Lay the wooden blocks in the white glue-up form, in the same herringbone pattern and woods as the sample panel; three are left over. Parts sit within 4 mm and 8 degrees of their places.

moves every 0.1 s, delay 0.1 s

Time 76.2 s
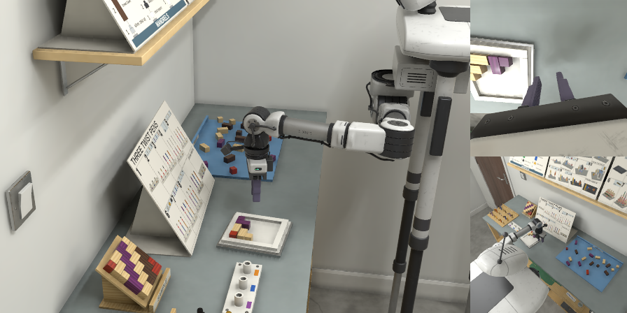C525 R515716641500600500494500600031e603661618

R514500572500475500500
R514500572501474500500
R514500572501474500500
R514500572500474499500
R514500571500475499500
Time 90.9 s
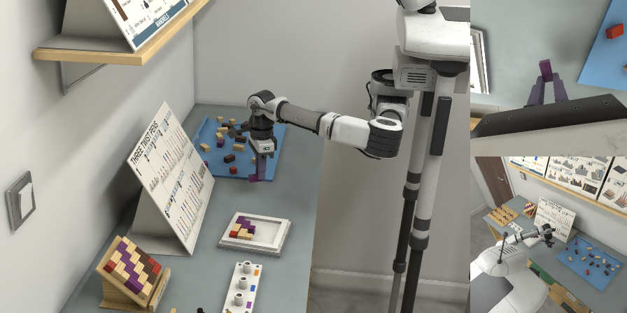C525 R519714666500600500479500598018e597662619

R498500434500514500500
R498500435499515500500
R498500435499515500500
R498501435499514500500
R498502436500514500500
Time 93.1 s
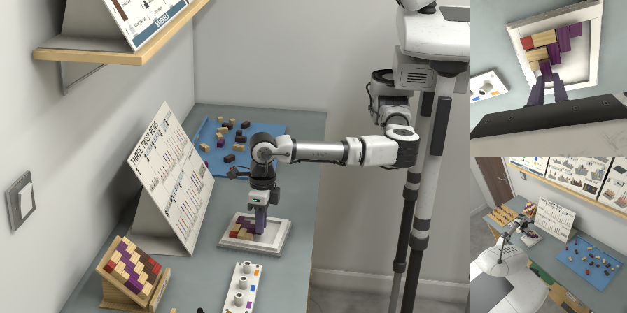C525 R518719601500600500526500596018e607667617

R496508502
R497507501
R498504500
R499502500
hold
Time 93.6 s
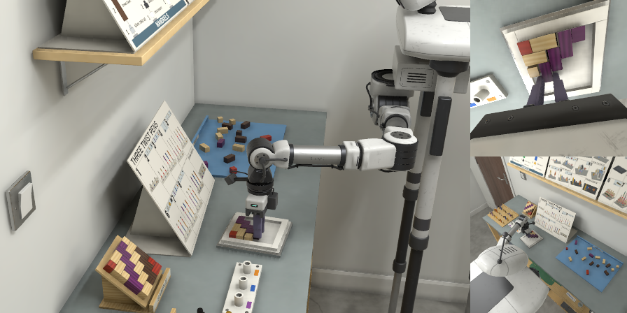C525 R517722602500600500526500596018e605669617

hold
R499501500500500500510
hold
hold
hold
hold
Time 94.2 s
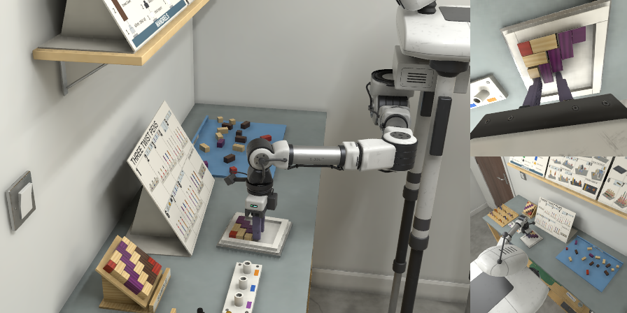C525 R516723602500600500526500596028e605669617

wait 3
R500492500
R500485501500500500503
R499484506500502500500
R497489515500505500500e497499500
R493494533500510500500
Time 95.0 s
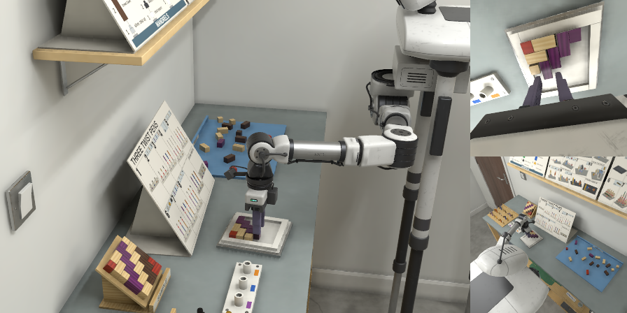C525 R516719602500600500526500596028e605666617

R490498551500515500500
R488501563500519499500
R487500566500520499500
R487500567500521500500
R487500567501521500500
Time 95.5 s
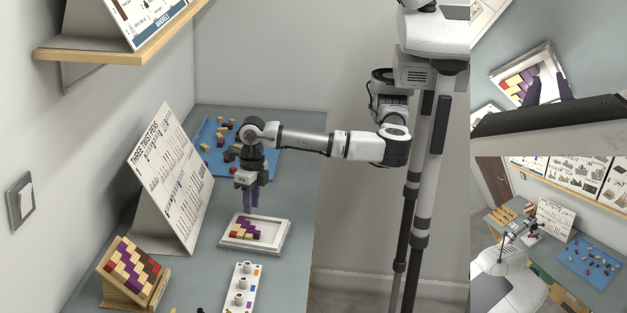C525 R512717625500600500548500588031e600666618

R486500568501521500500
R486500568501520500500
R486500568500520500500
R487500567500521500500
R486500567501521500500
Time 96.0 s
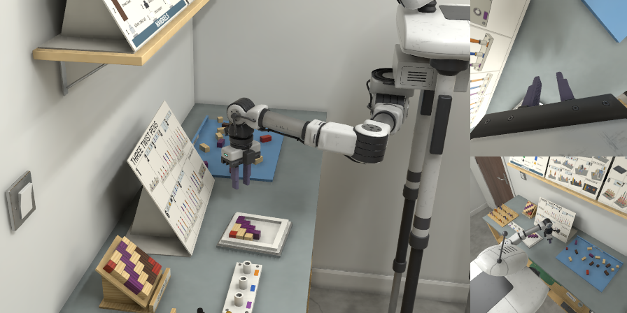C525 R504716663500600499579500562031e585666623

R486500567501520500500
R486500567500520500500e456504528
R487501567500521500500e456504532
R486501567501521500500e458501535
R486499567501521500500e459498539
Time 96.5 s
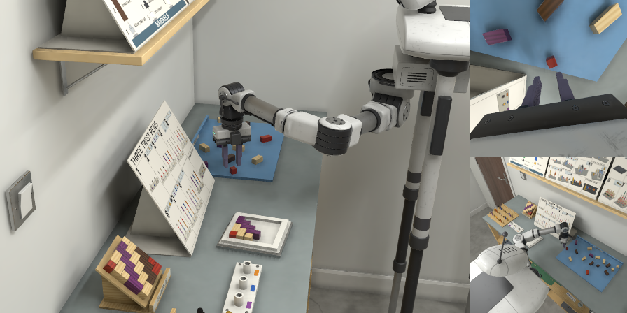C525 R497717697500600499596500529031e563666636

R486500567500520500500
R486501567500520500500
R487502565500520501500
R488501561501519501500
R490501551501515501500
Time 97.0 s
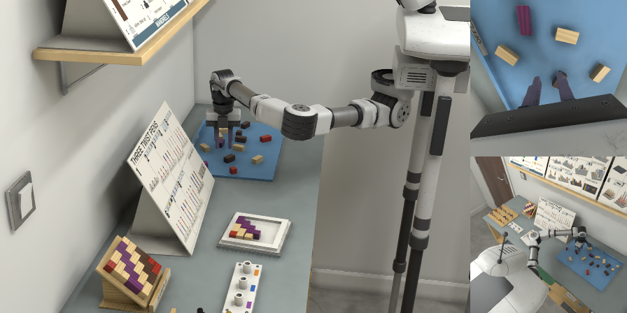C525 R490717731501600499600499493031e543665659

R492501538500511500500
R495501523500507500500
R497500511500504500500
R499500504
R500500501
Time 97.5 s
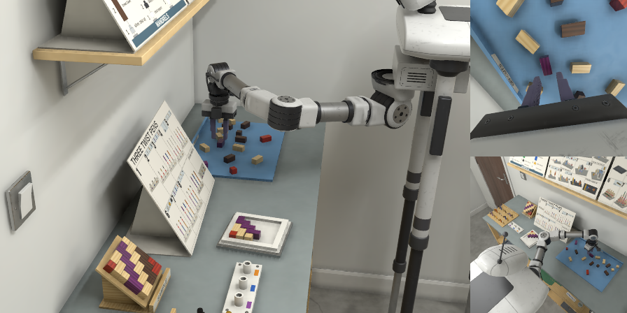C525 R487718749500600499597499475031e536665673

hold
hold
hold
R500504500501499500500
R501508500501498500500
R501512500500498500500
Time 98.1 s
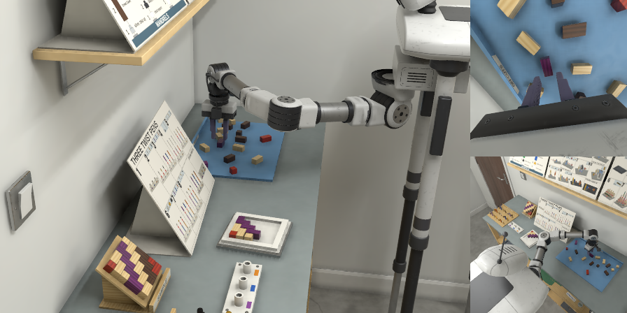C525 R487718749500600500597500475031e536666673

R501513500
R500511500
R500507500
hold
hold
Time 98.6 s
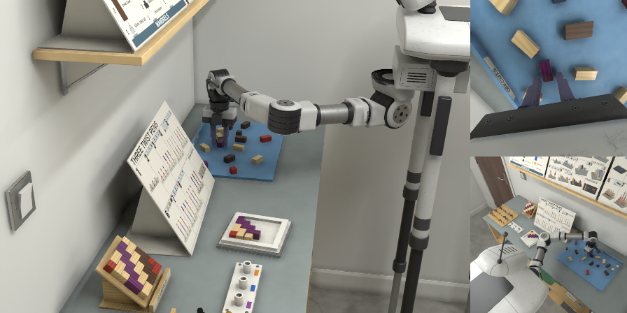C525 R487723749500600500597500476031e536668673

R500500500500500500469
hold
hold
hold
hold
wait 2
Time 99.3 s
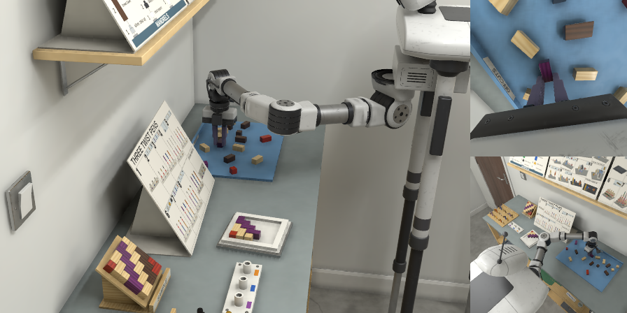C525 R487723749500600500597500476018e536668673

hold
R500488500
R500477499
R501475493500498500500
R503482484500495500500
R507490465500490500500
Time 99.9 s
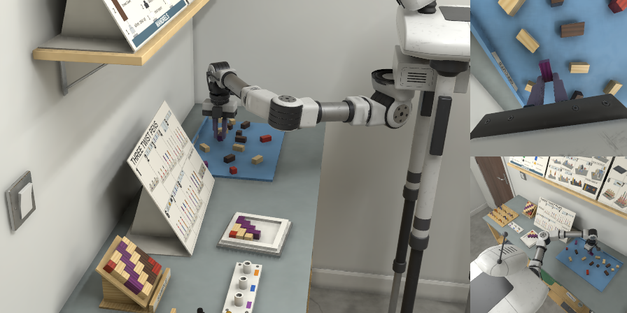C525 R488716747500600500598500478018e536665672

R512496448500485500500
R515499435500481500500e531503447
R516500431500480499500
R516501429500480499500
R516500429500480499500
